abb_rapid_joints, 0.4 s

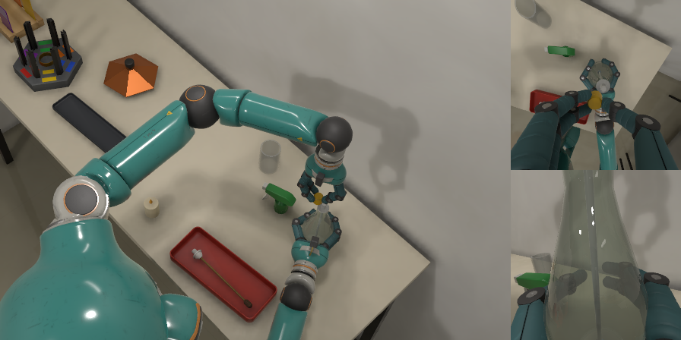R joints 52 3 -51 59 -139 -6 -94, 577 217 98, 60 80 0, 80 -60 -1, 20, tips 0 -21 139, 12 16 138, -12 17 139. L joints 94 51 -62 78 -87 102 1, 536 185 263, 0 0 -100, 70 -72 0, 12, tips 0 16 145, 12 -14 146, -12 -13 146. Torso joints 482. Base. Camera 63 -516 1607, 22 50 -84, 94 -33 5
T_ROB_R: MoveAbsJ [52.5,3.1,-50.9,58.6,-139.4,-6.1,-94.1], vmax, fine, tool0;
T_ROB_R: g_MoveTo 20.2;
T_ROB_R: Set_thumb [0.0,-20.8,139.2];
T_ROB_R: Set_index [11.5,16.3,138.5];
T_ROB_R: Set_middle [-11.5,16.8,138.5];
T_ROB_L: MoveAbsJ [93.9,51.4,-61.9,78.0,-86.7,102.2,1.4], vmax, fine, tool0;
T_ROB_L: g_MoveTo 12.2;
T_ROB_L: Set_thumb [0.0,15.8,145.1];
T_ROB_L: Set_index [11.5,-14.0,146.4];
T_ROB_L: Set_middle [-11.5,-13.0,146.4];
Set_torso [481.9];
Set_base [0.0,0.0,0.0];

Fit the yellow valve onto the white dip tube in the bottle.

T_ROB_R: MoveAbsJ [52.5,3.2,-51.3,58.1,-139.3,-7.0,-93.8], vmax, fine, tool0;
T_ROB_R: g_MoveTo 5.6;
T_ROB_R: Set_thumb [0.0,8.1,124.5];
T_ROB_R: Set_index [11.5,-1.8,129.8];
T_ROB_R: Set_middle [-11.5,-1.2,129.6];
T_ROB_L: MoveAbsJ [96.2,49.0,-64.7,72.4,-86.5,101.1,2.2], vmax, fine, tool0;
T_ROB_L: g_MoveTo 0.0;
T_ROB_L: Set_thumb [0.0,3.0,139.7];
T_ROB_L: Set_index [11.5,-4.4,142.8];
T_ROB_L: Set_middle [-11.5,-0.5,141.4];
Set_base [0.0,0.1,0.0];
